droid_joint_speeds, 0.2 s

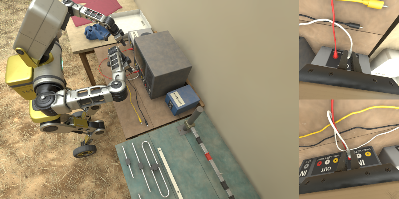R joints 93 7 -98 93 -114 80 -94, 478 52 867, 44 4 -90, -8 100 0, 10. L joints 89 68 -94 110 -110 68 -133, 495 318 865, 42 1 -91, -2 100 0, 10. Torso joints 325. Base. Camera 315 -667 1732, 22 46 -86, 95 -31 7

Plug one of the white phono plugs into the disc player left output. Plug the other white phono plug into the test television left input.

[-0.03, -0.21, 0.00, -0.26, 0.01, -0.03, -0.04, 1.00, -0.06, -0.10, -0.02, -0.08, -0.06, -0.05, 0.05, 1.00, 0.000, 0.000, 0.000, 0.00]
